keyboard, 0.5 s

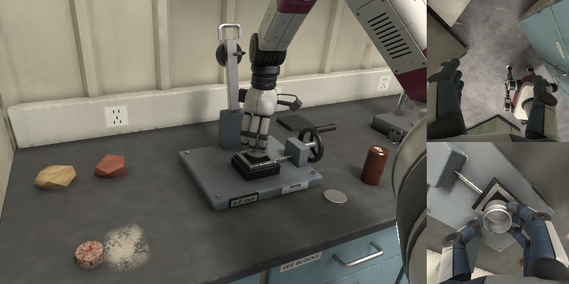R 126 387 746, -1 100 -2, -37 -2 -93, 44, tips 0 -32 145, 23 22 147, 0 30 146, -23 17 147. L -224 421 45, 1 100 0, 37 0 93, 126, tips 0 76 145, 23 -74 147, 0 -74 147, -23 -74 147. Camera 503, 2 47 88, 100 -3 0

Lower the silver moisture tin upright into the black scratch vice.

R> f8 s3 x15
